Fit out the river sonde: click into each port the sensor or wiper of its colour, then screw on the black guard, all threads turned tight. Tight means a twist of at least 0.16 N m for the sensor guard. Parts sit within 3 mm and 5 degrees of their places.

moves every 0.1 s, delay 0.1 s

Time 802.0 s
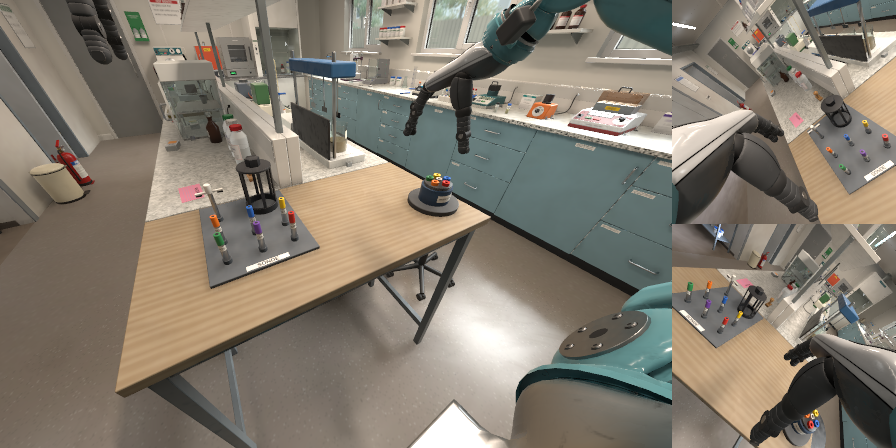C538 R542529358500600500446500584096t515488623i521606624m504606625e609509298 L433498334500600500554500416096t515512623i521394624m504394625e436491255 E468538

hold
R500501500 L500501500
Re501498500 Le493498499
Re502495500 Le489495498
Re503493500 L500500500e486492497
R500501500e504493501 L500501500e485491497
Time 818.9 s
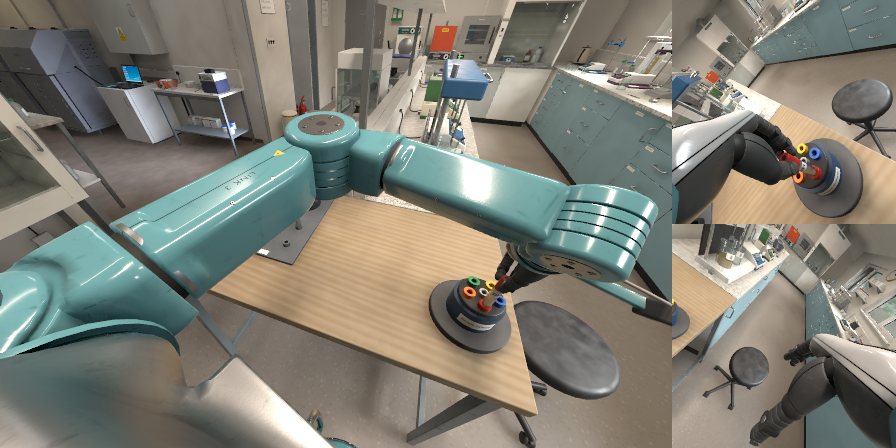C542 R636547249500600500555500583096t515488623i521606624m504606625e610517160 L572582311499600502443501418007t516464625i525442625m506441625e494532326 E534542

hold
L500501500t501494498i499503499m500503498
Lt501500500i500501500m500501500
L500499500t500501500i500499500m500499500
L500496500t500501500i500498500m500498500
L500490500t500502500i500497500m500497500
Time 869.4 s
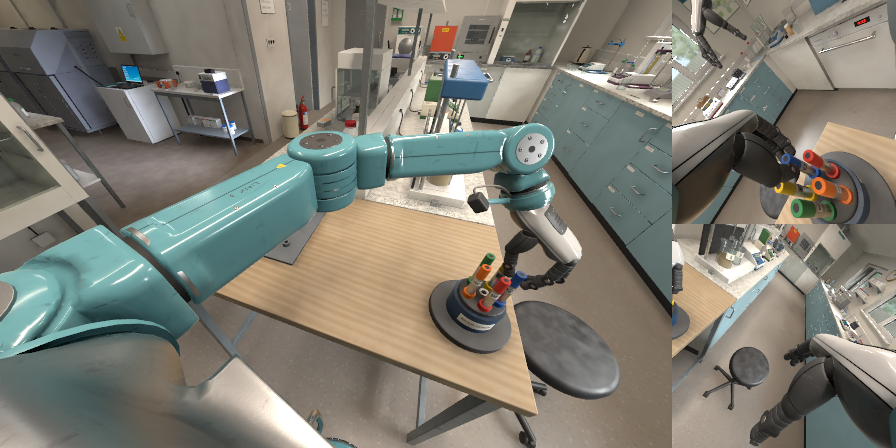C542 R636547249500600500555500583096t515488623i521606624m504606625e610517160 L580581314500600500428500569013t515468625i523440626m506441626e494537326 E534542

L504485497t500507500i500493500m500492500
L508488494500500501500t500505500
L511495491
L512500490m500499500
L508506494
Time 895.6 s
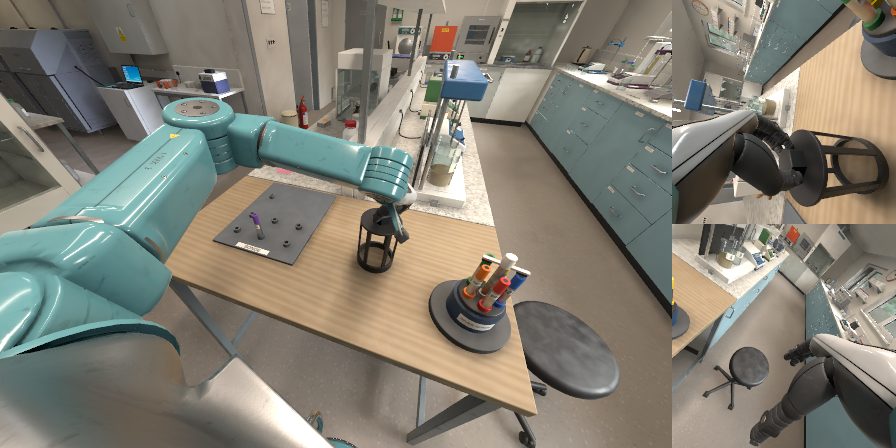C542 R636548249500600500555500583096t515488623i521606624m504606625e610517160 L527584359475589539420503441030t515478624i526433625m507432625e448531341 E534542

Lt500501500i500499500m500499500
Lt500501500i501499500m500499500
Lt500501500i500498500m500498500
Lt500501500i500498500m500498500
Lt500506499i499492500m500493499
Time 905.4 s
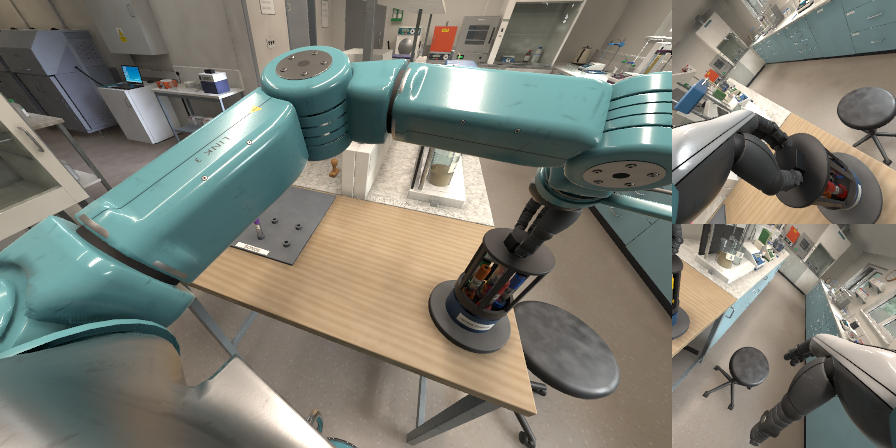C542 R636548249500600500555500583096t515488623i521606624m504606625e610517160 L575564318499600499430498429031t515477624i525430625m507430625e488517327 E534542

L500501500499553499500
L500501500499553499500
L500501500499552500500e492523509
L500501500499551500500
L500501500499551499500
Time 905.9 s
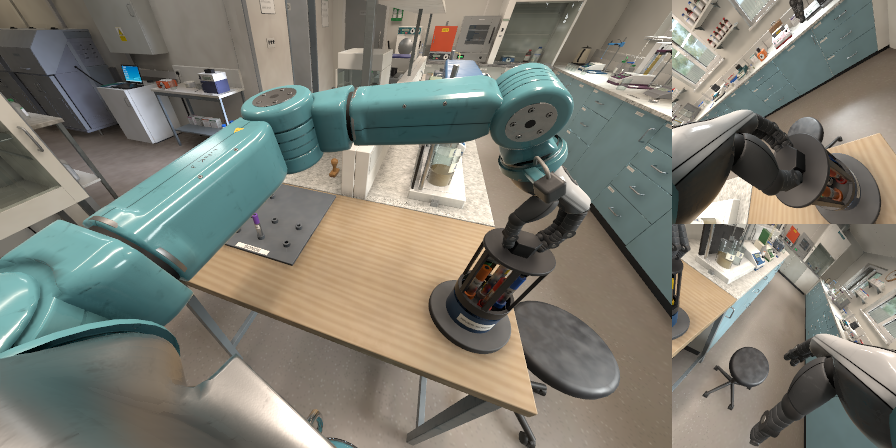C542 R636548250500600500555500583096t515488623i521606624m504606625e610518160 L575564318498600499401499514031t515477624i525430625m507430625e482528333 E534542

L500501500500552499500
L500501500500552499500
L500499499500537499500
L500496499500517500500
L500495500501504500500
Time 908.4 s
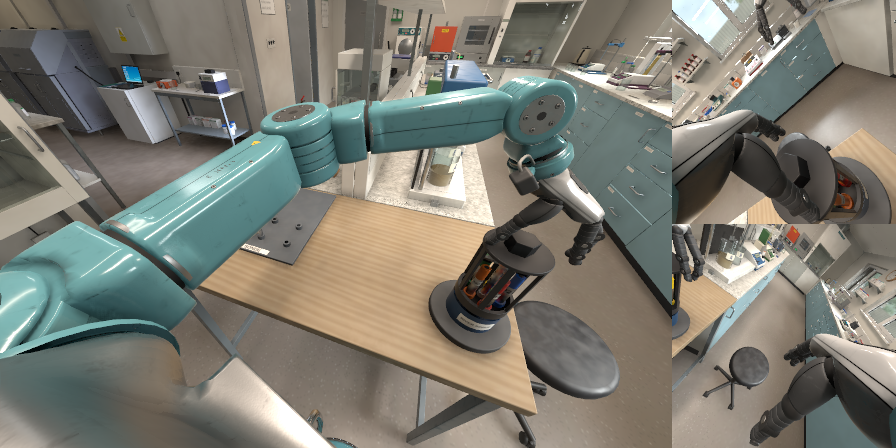C542 R636547249500600500555500583096t515488623i521606624m504606625e610517160 L581566320499600500403499525096t516515622i524396625m506394625e488530330 E534542

L532503519500494499500
L535503508500494499500t499495502
L534503495500494499500
L530502485500494499500t500493502
L522502476500494499500t502493503
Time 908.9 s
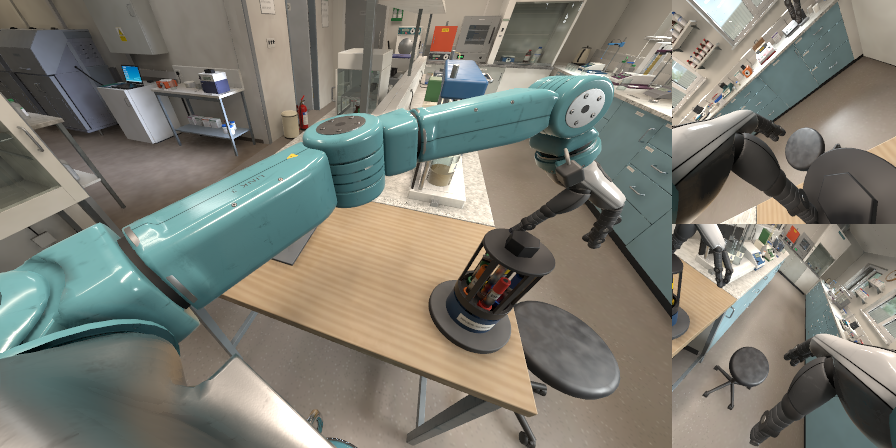C542 R636547249500600500555500583096t515488623i521606624m504606625e610517160 L596567322499600499401499514096t513515622i524396625m506394625e504530316 E534542

L512502470501494499500e504495495
L499503469501494499500t503494502e491492509
L487503472500494499500t503495502
L476503480499494499500t503496502
L469504488499494499500
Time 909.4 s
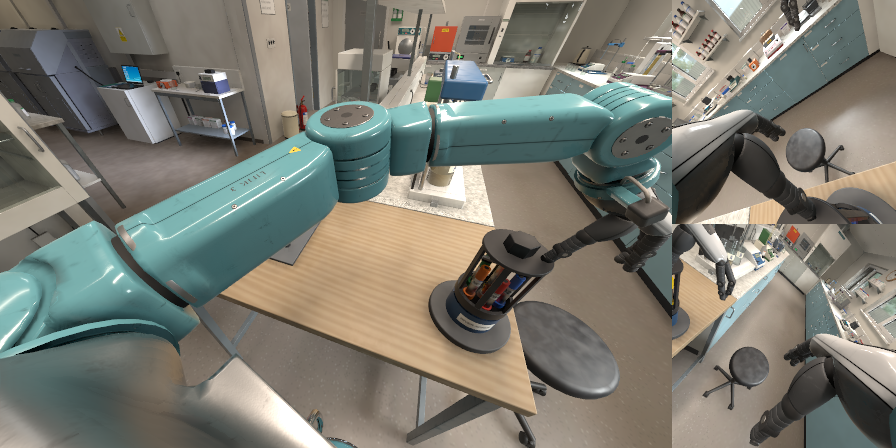C542 R636548250500600500555500583096t515488623i521606624m504606625e610518160 L595567309499600500400499503096t514510624i524396625m506394625e500526320 E534542

L466504500499493500500t504498501
L466504511500493500500t504499501
L471504523500494500500t503500501
L478505532499494500500t501501500
L490505538499494500500t500502500e486502509
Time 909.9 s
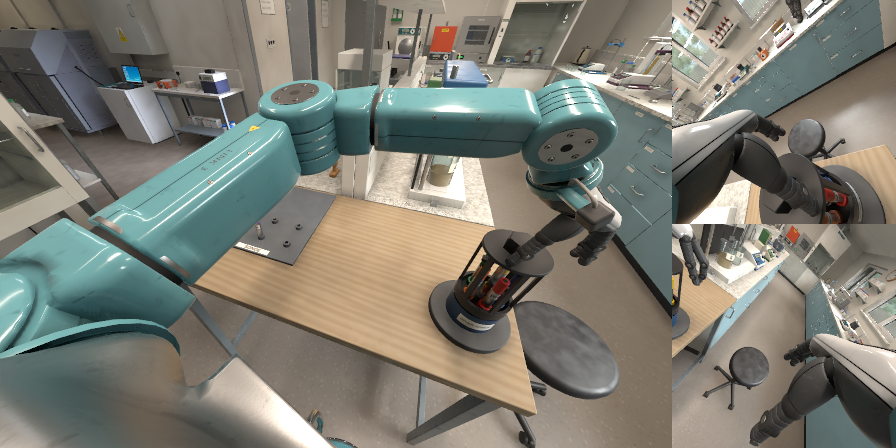C542 R636548250500600500555500583096t515488623i521606624m504606625e610518160 L581567314499600500400499492096t518510624i524396625m506394625e488524329 E534542

L502504539500494500500t499501500
L514504535501494499500t497500500
L524504529501494499500
L531503518501494499500t496496501
L534503507501494499500
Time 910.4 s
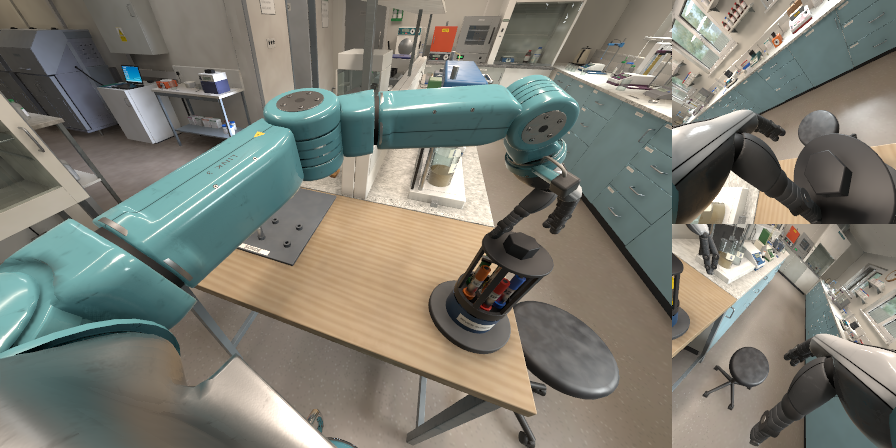C542 R636548250500600500555500583096t515488623i521606624m504606625e610518160 L587568331499600499402499480096t516516622i524396625m506394625e492526327 E534542

L532503494501494499500t498494502
L528503484500494500500
L519503475500494499500t501494502
L509502470501494499500t502494502
L495503469501494499500t503494502e494488504
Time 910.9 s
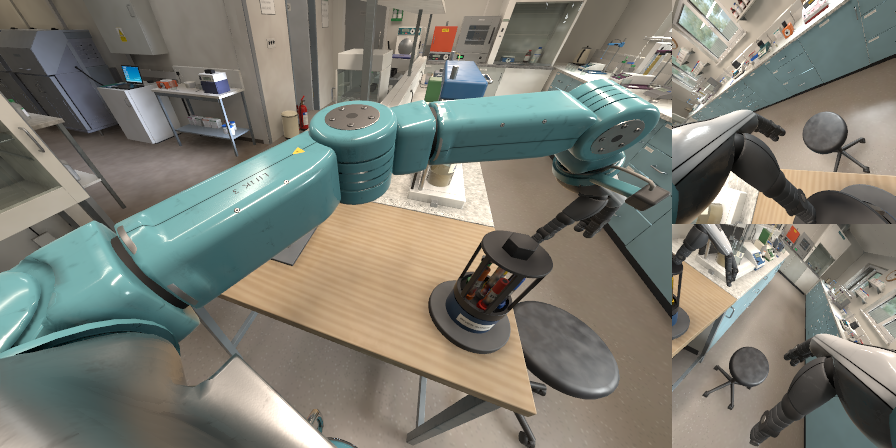C542 R636548250500600500555500583096t515488623i521606624m504606625e610518160 L599568322499600500405499469096t512512623i524396625m506394625e503526316 E534542

L484504472500494499500t504495502e487490512
Re500501500 L474504480500493500500t505497502e479496519
L467504489500493500500t505498501
L464504502500494499500t505499501
L465505513500494500500t504501500
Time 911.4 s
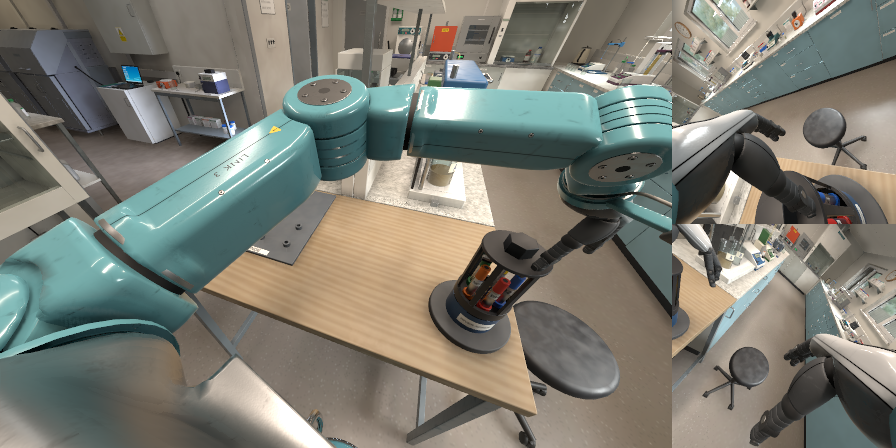C542 R636548249500600500555500583096t515488623i521606624m504606625e610518160 L586567314500600500409500459096t515509624i524396625m506394625e493521325 E534542

L471505524500494500500
L479505532500494500500t501501500
L490504537500493500500t499501500
L501504538501493500500
L514504534501494500500t497498501
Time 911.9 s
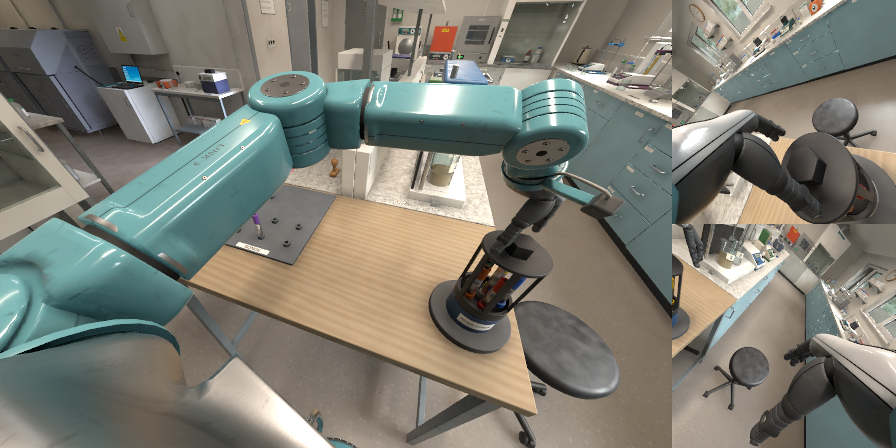C542 R636547249500600500555500583096t515488623i521606624m504606625e610518160 L578568329500600499415499448096t519514623i524396625m506394625e485522330 E534542

L524503527501494500500t496497501e521503487
L530503516501494500500
L532502505501494499500t498494502
L530503492501494499500t499495502
L526503482501494500500t500494502
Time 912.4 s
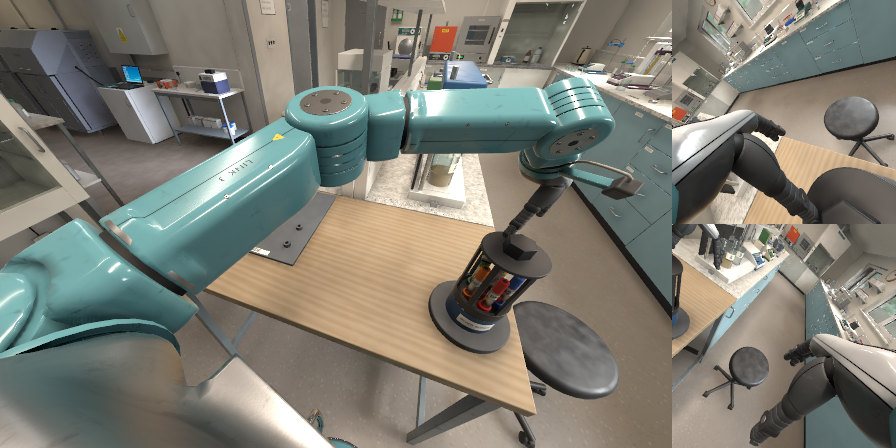C542 R636548250500600500555500583096t515488623i521606624m504606625e610518160 L592569336499600499421499439096t513514622i524396625m506394625e499525320 E534542

L516503474501494500500
L506503469501494499500t503495502
L493503469501493499500e497499503
L482504471500493500500t504497501
L472504480500494500500t505498501
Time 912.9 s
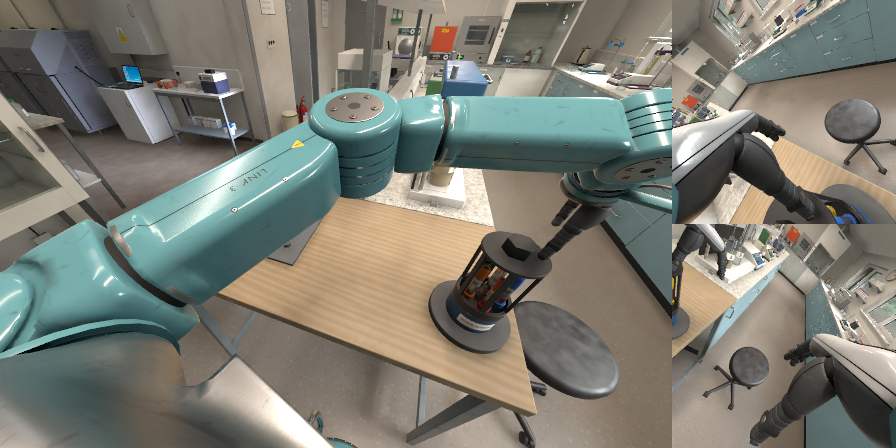C542 R636547249500600500555500583096t515488623i521606624m504606625e610518160 L592568321500600499428499430096t513510624i524396625m506394625e502523317 E534542

L465504490500494500500t505499501
L462505502500494500500t504501500
L464505513501494500500
L471504524501493501500t500502500
L479503529501494501500t498494501i500503501m500503500
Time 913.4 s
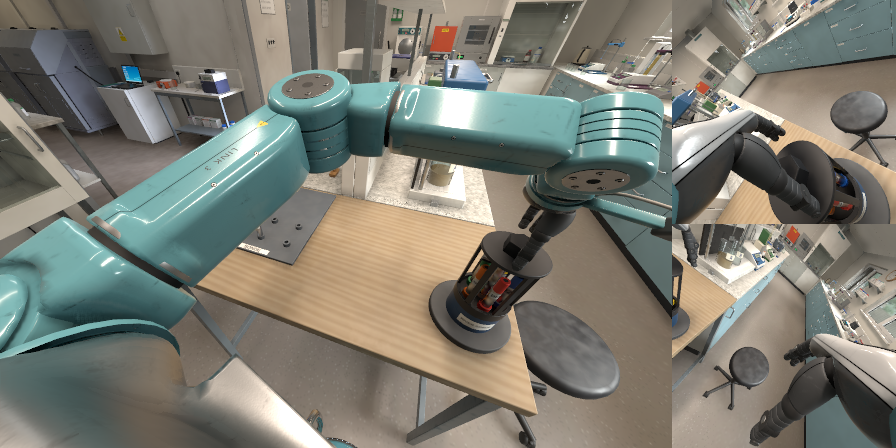C542 R636547249500600500555500583096t515488623i521606624m504606625e610518160 L576568323500600499437500423096t520512623i524396625m507394625e490521327 E534542

L488500518t495488501i500508501m500508500
L496495501501499500500t495486502i500511501m500512500
L501494486t496487501i500508499m500512500e505493495
L504495478t499498501m500512500e509492492
L504498478t500509499i500505499m500512500e510495492
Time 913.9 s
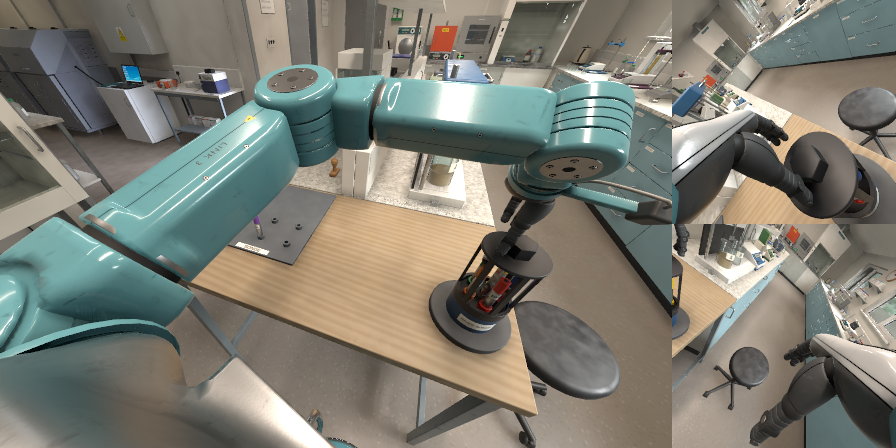C542 R636547249500600500555500583096t515488623i521606624m504606625e610518160 L574566323500600500439500421074t515498626i524408626m506409625e488519327 E534542

L503500483t500511498i500509500m500505500e508498494
L502500490i500505500m500505500e505498496
Li500504500
Lt500497501i500501500
Lt500485503i500506500m500506499
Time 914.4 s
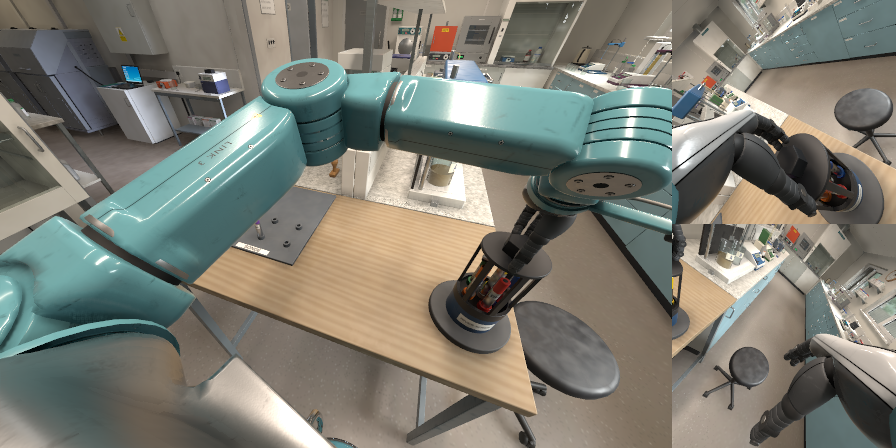C542 R636548249500600500555500583096t515488623i521606624m504606625e610518160 L574566318500600500439500421076t515508624i524416626m506417625e491518325 E534542

Lt500496500i500502500m500501500
Lt500494499m500499500
Lt500497498
Lt500493499
Lt500491500
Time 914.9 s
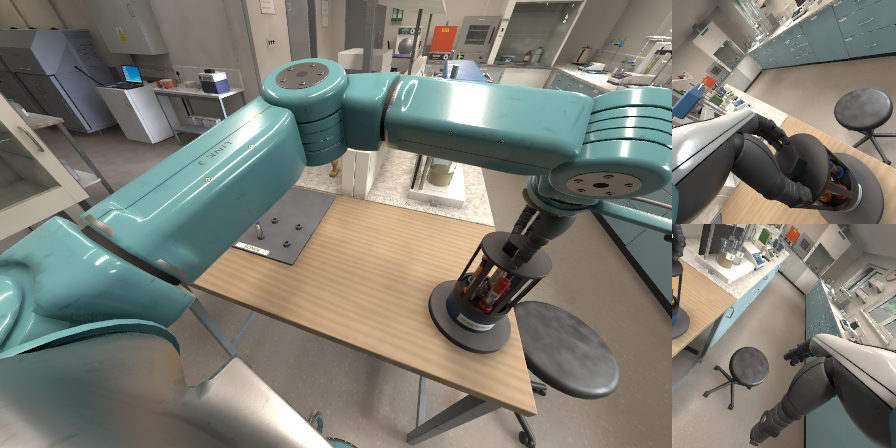C542 R636548249500600500555500583096t515488623i521606624m504606625e610518160 L574566318500600500439500421064t515497625i524418626m506418625e491518325 E534542

Lt500490500i500506499m500506499
Lt500499500i500499500m500500501
L500500500500506500500t500499500i500499500m500500501
L500500500499520500500i500497500m500497500
L499501501499533500500t500496500i500505500m500506500
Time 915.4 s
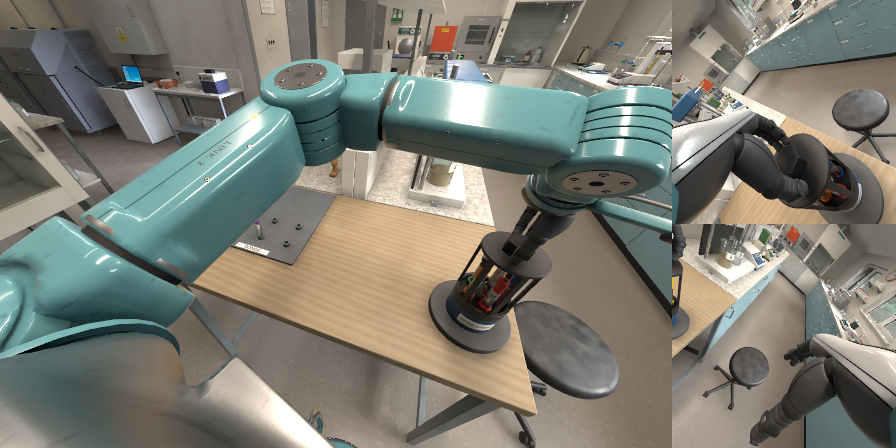C542 R636548250500600500555500583096t515488623i521606624m504606625e610518160 L575566318500600500430500429056t515490625i524418625m506419626e488519327 E534542

L499501501500539500500t500495500i500505500m500506500
L500500500500534500500i500505500
L501500499500519500500t500496500i500505500m500506500
L501501500500507500500t500496500i500505500m500506500
L501500500500501500500t500496500i500505500m500506500
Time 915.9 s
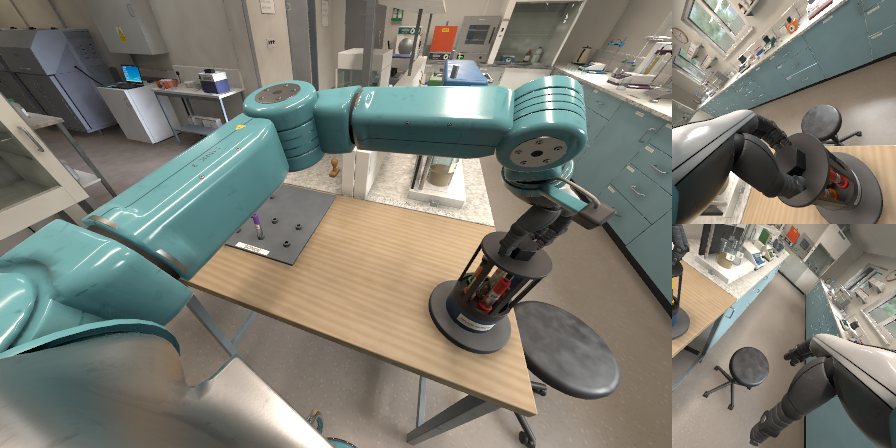C542 R636548249500600500555500583096t515488623i521606624m504606625e610518160 L575566318500600500406500466043t515484625i524425625m506427626e482524332 E534542

Lt500495500i500505500m500506500
Lt500495500i500505500m500501499
Lt500495500i500502500m500500499
Lt500495499i500502499m500505498
Lt501483496i499508498m500511497
Lt502473491i498514496m499517494
L500500500500502500500t503468489i498517495m499518493
